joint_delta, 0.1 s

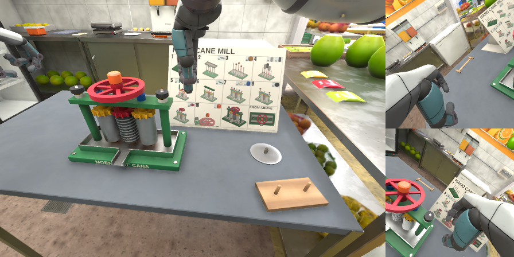R joints 149 27 -83 114 77 -90 78, 674 74 248, 1 0 -100, 99 16 1, 36, tips 21 30 153, 34 86 154, 9 86 155. L joints -9 101 64 86 102 -69 -9, 742 615 215, 0 0 -100, -97 26 0, 17, tips 25 -32 134, 25 -84 136, 9 -54 93. Torso joints 233. Base. Head 8 36. Camera 280 11 394, 80 11 -59, 13 -99 0

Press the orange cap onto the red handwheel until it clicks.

R482571503540502524448501t500499500i500500500m500500500 L498500498501499502500501t500500500i500499500m500500499 T502 B500500500 E501500
